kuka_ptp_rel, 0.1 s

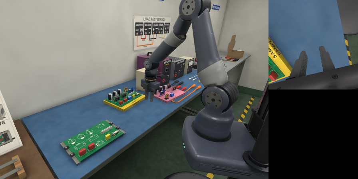R joints 36 32 105 1 43 89, 368 -218 106, 1 0 -100, -82 57 -1, 30. Torso joints 493. Base. Camera 285 620 540, 19 -89 -41, -98 -21 1

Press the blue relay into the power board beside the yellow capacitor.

PTP_REL {A1 3.50, A2 0.53, A3 -0.94, A4 0.04, A5 0.41, A6 -3.53}
